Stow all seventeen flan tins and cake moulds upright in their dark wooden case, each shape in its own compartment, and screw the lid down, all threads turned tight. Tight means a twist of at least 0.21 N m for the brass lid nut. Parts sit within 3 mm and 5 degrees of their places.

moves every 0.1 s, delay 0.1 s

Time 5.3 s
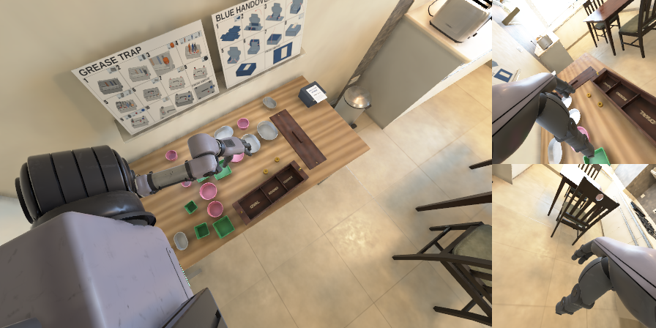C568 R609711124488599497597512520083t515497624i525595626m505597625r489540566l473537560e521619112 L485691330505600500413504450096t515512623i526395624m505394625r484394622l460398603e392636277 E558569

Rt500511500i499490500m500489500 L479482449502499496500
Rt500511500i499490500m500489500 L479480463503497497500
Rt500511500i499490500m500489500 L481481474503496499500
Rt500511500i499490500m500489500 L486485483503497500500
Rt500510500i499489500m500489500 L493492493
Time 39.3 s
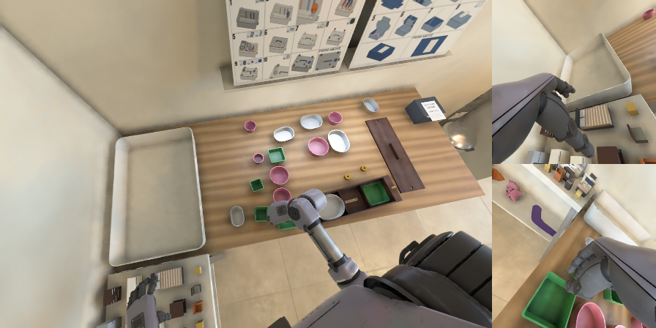C568 R531717277512599503403512481014t515532624i522562625m505561625r489540566l473538559e578650211 L431686215493599511551512415096t515512623i526395624m505394625r484394622l460398603e497630128 E469568

R500507500
R500514500
R499518500
R499519501
R500517500
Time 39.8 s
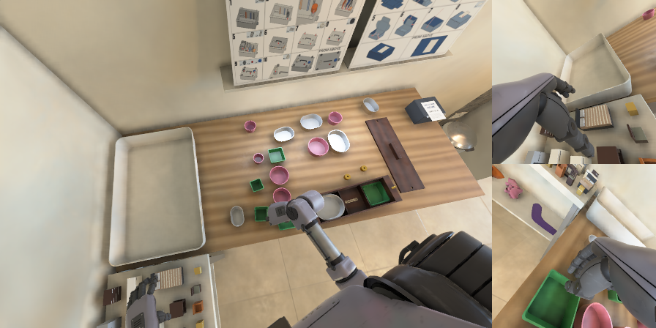C568 R531723277512599502403512481014t515532624i522562625m505561625r489540566l473538559e578650212 L431686215493599511551512415096t515512623i526395624m505394625r484394622l460398603e497630128 E469568

R501512500
R500507500
hold
hold
hold
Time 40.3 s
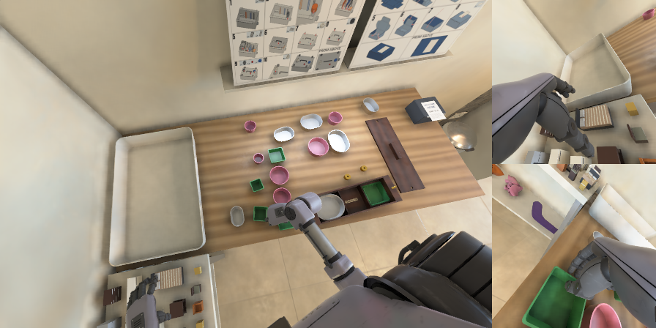C568 R531728277512599503402512481014t515532624i522562625m505561625r489540566l473538559e577651213 L431686215493599511551512415096t515512623i526395624m505394625r484394622l460398603e497630128 E469568

Rt500501500i500498500m500499500
Rt500504500i500495500m500495500
hold
Rt500504500i500495500m500495500
Rt500504500i500495500m500495500
Rt500504500i499495500m500495500
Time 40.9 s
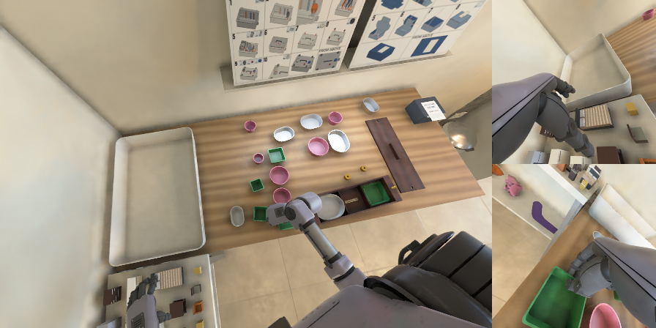C568 R531728277512599503403512481005t515536624i521557625m505556625r489540566l473538559e577651213 L431686215494599511551512415096t515512623i526395624m505394625r484394622l460398603e497630128 E469568

Rt500504500i500495500m500496500
Rt501504499i500497499m500498499
Rt502513495i499493497m500494497r500500498l500500498
Rt503522490i499489495m500490494r500500497
R500498500t503524489i499488494m500489493r500500497l500500497
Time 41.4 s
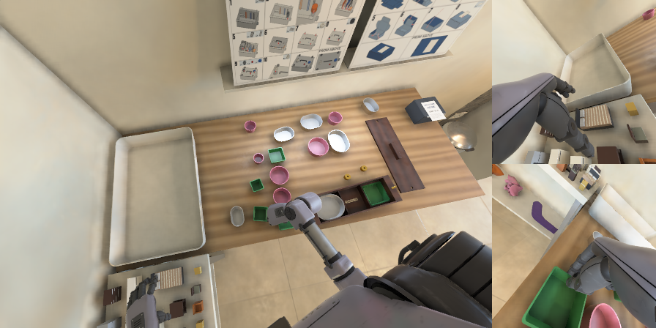C568 R531728277512599503403512481000t515539624i521552626m505552625r489540566l473538559e577651213 L431686215494599511551512415096t515512623i526395624m505394625r484394622l460398603e497630128 E469568

R501487501t503524489i499486494m500488493r500500497
R502473502500499500500r500500497l500500498
R507459506500498500500m500489494r500500497l500500498
R513450511500497500500r500500497l500500498
R524451520499496499500
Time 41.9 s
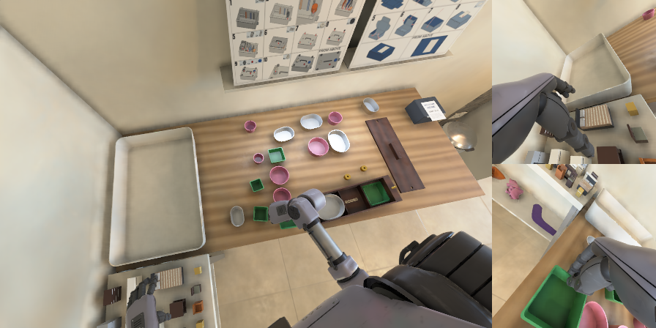C568 R532715278512599503403512480000t515540624i521552626m505552625r489540560l473538555e583649214 L431686215494599511551512415096t515512623i526395624m505394625r484394622l460398603e497630128 E469568

R534457528499495499500r500501497l500501498
R542470533499495500500
R547481534499494500500
R551491534499494500500r500501499l500501498
R554497533500494501500
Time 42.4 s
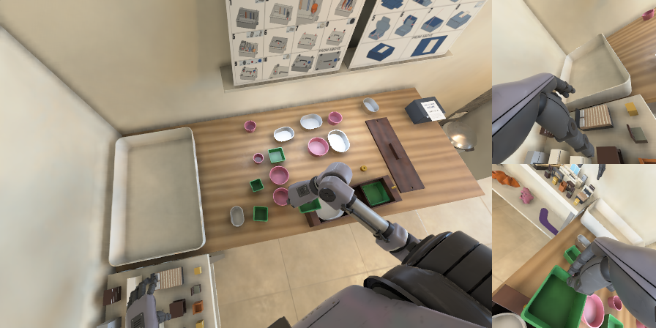C568 R550698292512599504405513471000t515540624i521552626m505552625r488541557l473539553e616636238 L431686215494599511551512415096t515512623i526395624m505394625r484394622l460398603e496629127 E469568

R558499531500493501500
R560500528500493501500
R561500523500494500500
R561500518500494500500
R561500514500495500500
